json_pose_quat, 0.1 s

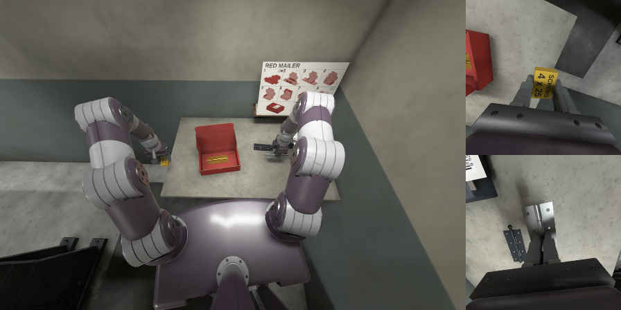R 428 -340 87, 0 0 -100, -99 17 0, 9. L 454 288 134, -1 0 -100, 0 100 0, 40. Base. Camera 1 -22 861, 51 -7 -86, -14 -99 -1
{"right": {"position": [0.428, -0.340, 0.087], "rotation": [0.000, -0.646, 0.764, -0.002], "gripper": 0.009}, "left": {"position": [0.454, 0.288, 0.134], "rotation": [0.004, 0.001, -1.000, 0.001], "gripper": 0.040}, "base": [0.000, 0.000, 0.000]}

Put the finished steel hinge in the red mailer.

{"right": {"position": [0.427, -0.333, 0.101], "rotation": [-0.005, -0.649, 0.761, 0.005], "gripper": 0.000}, "left": {"position": [0.454, 0.288, 0.135], "gripper": 0.031}, "base": [0.000, 0.000, 0.001]}
